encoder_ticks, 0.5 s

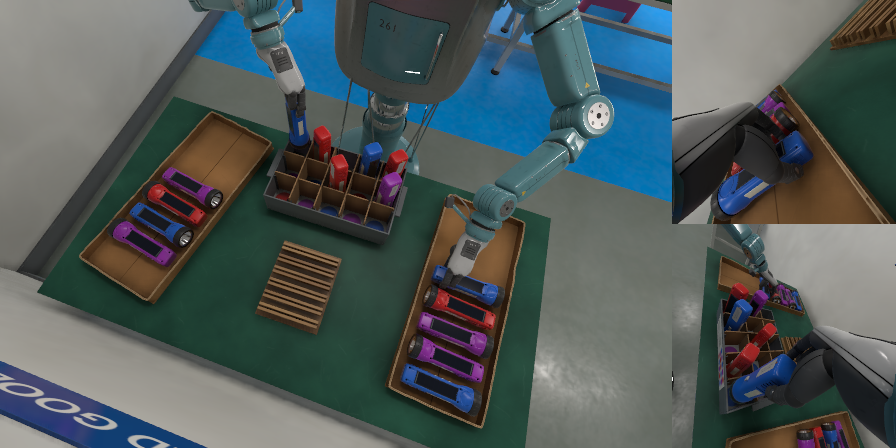R joints 67 55 -45 127 79 -83 18, 424 -179 1031, -6 -2 -100, 69 72 -6, 22, tips 15 22 124, 16 72 126, 6 45 63. L joints 52 48 -63 86 25 -40 50, 615 295 810, 21 -1 -98, -98 5 -21, 25, tips 15 -19 125, 15 -73 126, 7 -44 74. Torso joints 293. Base. Camera 910 66 1642, -37 -9 -93, -33 94 5
2813,2676,1539,3498,2943,1107,2248,22,15,22,124,16,72,126,6,45,63,2642,2595,1333,3030,2335,1587,2621,25,15,-19,125,15,-73,126,7,-44,74,293,0,0,2048

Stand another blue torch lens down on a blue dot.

2808,2681,1538,3510,2927,1114,2250,7,16,37,121,17,57,122,6,45,63,2707,2618,1306,3065,2417,1530,2593,9,15,-25,123,16,-67,125,7,-44,69,294,0,0,2048
